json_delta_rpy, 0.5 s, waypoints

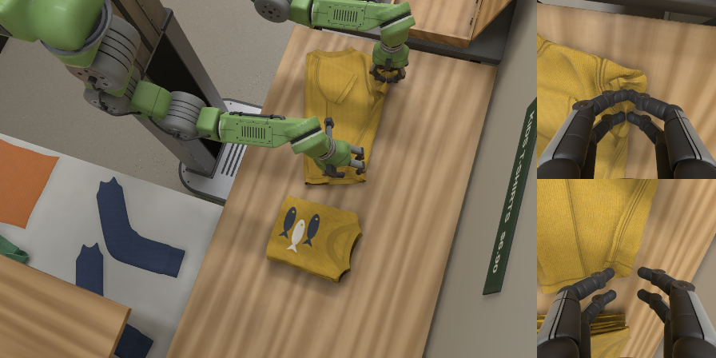R 540 -135 881, 35 13 -93, 87 32 37, 31, tips 19 -24 147, 18 23 147, -18 24 147, -18 -24 146. L 559 179 836, 0 0 -100, 100 7 0, 0, tips 18 6 143, 18 -3 142, -18 -8 144, -18 8 144. Base. Camera 657 -511 2052, -25 23 -94, 93 33 -17

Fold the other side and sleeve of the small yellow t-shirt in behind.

{"right": {"position": {"x": 0.0, "y": -0.1, "z": 0.0}, "rotation": {"roll": 0.1, "pitch": -0.6, "yaw": 0.0}, "grip": 0.24, "thumb": {"thumb_x": 0.0, "thumb_y": -0.1, "thumb_z": 0.0}, "index": {"index_x": 0.0, "index_y": 0.1, "index_z": 0.0}, "middle": {"middle_x": 0.0, "middle_y": 0.1, "middle_z": 0.0}, "ring": {"ring_x": 0.0, "ring_y": -0.1, "ring_z": -0.1}}, "left": {"position": {"x": -6.2, "y": -1.7, "z": 22.6}, "rotation": {"roll": 0.1, "pitch": -1.9, "yaw": 3.1}, "thumb": {"thumb_x": 0.0, "thumb_y": -22.8, "thumb_z": -14.1}, "index": {"index_x": 0.0, "index_y": 30.1, "index_z": -21.0}, "middle": {"middle_x": 0.0, "middle_y": 35.2, "middle_z": -24.2}, "ring": {"ring_x": 0.0, "ring_y": -34.6, "ring_z": -23.2}}, "base": {"forward": -0.2, "left": 0.1, "turn_left": 0.0}}
